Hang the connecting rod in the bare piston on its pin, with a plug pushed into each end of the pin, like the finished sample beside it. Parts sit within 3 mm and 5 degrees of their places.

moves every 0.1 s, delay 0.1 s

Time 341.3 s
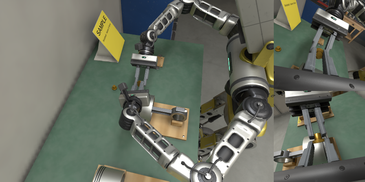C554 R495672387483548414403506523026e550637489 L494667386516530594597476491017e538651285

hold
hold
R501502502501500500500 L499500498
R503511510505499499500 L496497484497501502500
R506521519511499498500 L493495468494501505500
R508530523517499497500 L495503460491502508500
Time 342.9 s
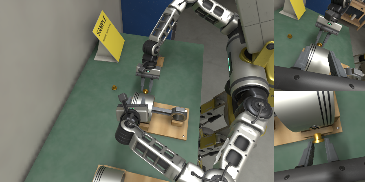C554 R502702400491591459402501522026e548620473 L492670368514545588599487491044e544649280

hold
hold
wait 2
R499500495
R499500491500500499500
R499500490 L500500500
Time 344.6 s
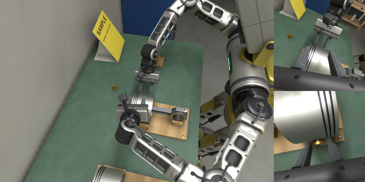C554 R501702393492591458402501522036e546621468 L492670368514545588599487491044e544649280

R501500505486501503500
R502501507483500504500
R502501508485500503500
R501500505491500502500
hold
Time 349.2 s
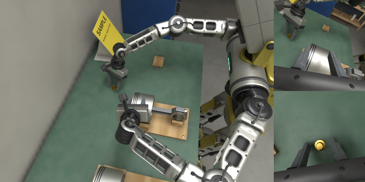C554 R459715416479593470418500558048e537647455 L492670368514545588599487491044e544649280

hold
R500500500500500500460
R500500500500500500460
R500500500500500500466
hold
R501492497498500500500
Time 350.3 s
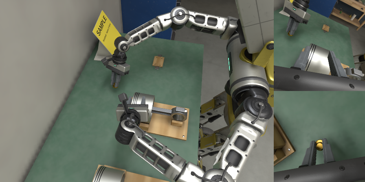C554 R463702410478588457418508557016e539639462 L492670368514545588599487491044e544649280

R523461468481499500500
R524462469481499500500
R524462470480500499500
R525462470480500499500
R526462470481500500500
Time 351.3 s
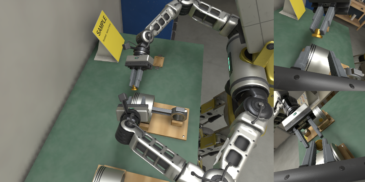C554 R489663376479539410418543538016e546635481 L492670368514545588599487491044e544649280

R502499498
hold
hold
L501496505
L501493510
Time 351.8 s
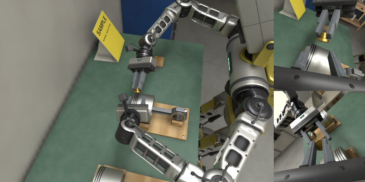C554 R491662373479533408418546535016e546637481 L492670368514545588599487491044e544649280

L501493510
L501494507
L500496504
L500498503500500501460
L500499501500500501460
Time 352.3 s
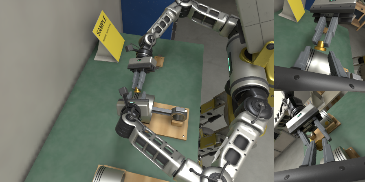C554 R491662373479533408418546535016e546637481 L492667372514545588599487491044e543648282

L500500500500500500467
L500500500
R500500500500500500528
hold
hold
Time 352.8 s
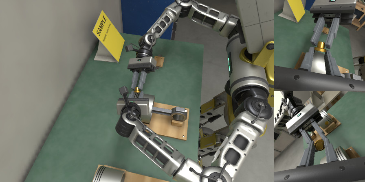C554 R491662373479533408418546535039e546637481 L492667372514545588599488491026e543648282

hold
R500499501 L500502498
R500492508 L500511486495501502500
R502483516 L499522472488502504500
R505474519 L499533465481504506500
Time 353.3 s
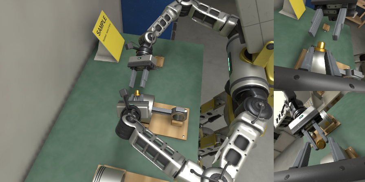C554 R491660376479533408418546535044e547637482 L492670368514550585599489490026e543648281

R507468518 L498541465477506507500
R509468515 L497546467475506508500
R509472511 L498547473475506509500e498495502
R505483506 L499545485477506509500
L500539495480506508500
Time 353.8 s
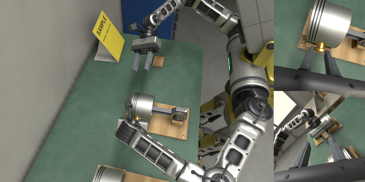C554 R495644384479533408418546536044e553627489 L491694351512583555598498483026e544647280

L501523500488503505500
R500500499 L500507501
L500500500500500500500
hold
L500500501
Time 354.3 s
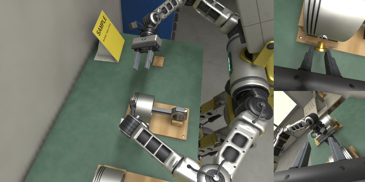C554 R495644384479533408418546535044e554627489 L491702351509590542598501479026e542647282

L501499504
L502500507
L502500509499501499500
L502500508
L502500509500500500500
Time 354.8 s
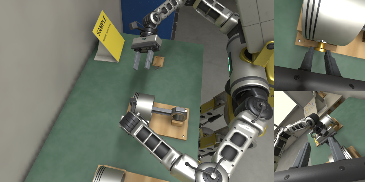C554 R495644384479533408418546535044e554627489 L492702354510591541598499478026e541647284

L502500510
L502500507
L501500503500500500510
hold
hold
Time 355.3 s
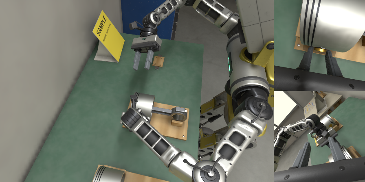C554 R495644384479533408418546535044e554627489 L493702357509591541598500478037e539646285

hold
L500500499
L499499494
L498499490
L498499491
hold
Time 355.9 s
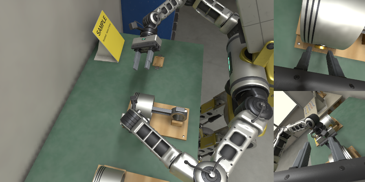C554 R495644384479533408418546535044e554627489 L492702356509591541598500478036e540647284

L499500499
L499500500500500500482
L500500500
hold
hold
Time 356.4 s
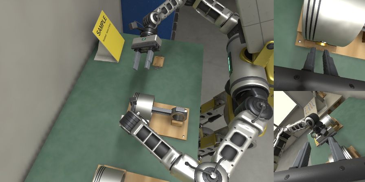C554 R495644384479533408418546535044e554627489 L492701354509591541598500478018e540647284

hold
L501501504
L502501508
L502500508
L501499506
L501499505
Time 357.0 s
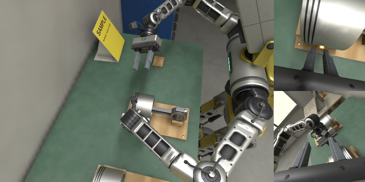C554 R495644384479533408418546535044e554627489 L492702356509591541598500478018e540647284

L501500504
hold
hold
hold
L499494493
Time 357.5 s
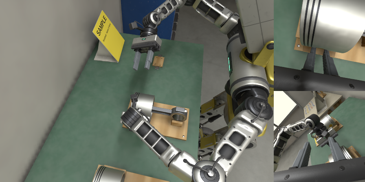C554 R495644384479533408418546535044e554627489 L493702358509591541598500478018e539647285

L497486484500500500540
L493474478500500500540
R500500500 L491464478500500500525
L491460485
L492463492
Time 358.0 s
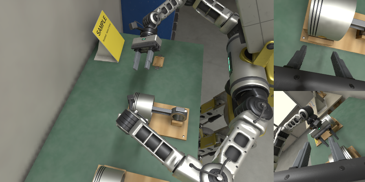C554 R495644384479533408418546535044e554627489 L490691350509591541598500478060e542644283

L495477497
L498492499
hold
hold
hold
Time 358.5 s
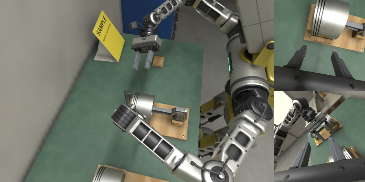C554 R495644384479533408418546535044e554627489 L488681347509591541598500478060e541641284

hold
hold
hold
hold
hold
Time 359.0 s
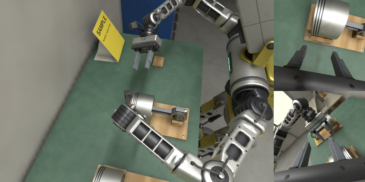C554 R495644384479533408418546535044e554627489 L488681347509591541598500478060e541641284

done
